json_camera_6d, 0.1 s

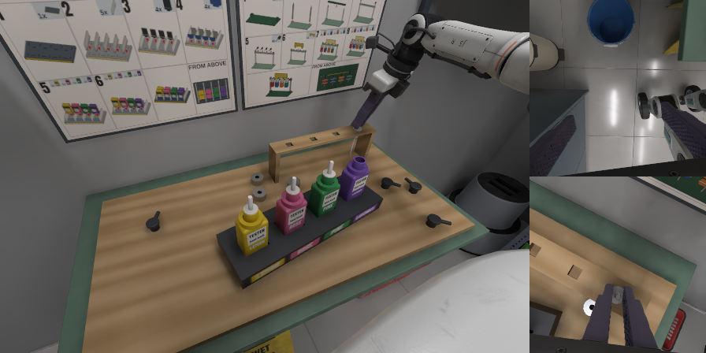R 276 -159 717, -20 55 81, 75 -44 49, 15. L -400 386 182, 0 75 67, 85 -35 40, 128. Base. Head -32 42. Camera 507, 0 -75 -67
{"right": {"position": [0.276, -0.159, 0.717], "rotation": [-0.630, -0.706, 0.325, 0.749, -0.441, 0.494], "gripper": 0.015}, "left": {"position": [-0.400, 0.386, 0.182], "rotation": [-0.530, -0.565, 0.632, 0.848, -0.354, 0.395], "gripper": 0.128}, "base": [0.000, 0.000, 0.000], "head": [-0.559, 0.729]}

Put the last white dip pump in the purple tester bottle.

{"right": {"position": [0.276, -0.159, 0.716], "rotation": [-0.630, -0.705, 0.326, 0.749, -0.441, 0.494], "gripper": 0.000}, "left": {"position": [-0.400, 0.386, 0.182], "rotation": [-0.530, -0.565, 0.632, 0.848, -0.354, 0.395], "gripper": 0.128}, "base": [0.000, 0.000, 0.000], "head": [-0.558, 0.729]}
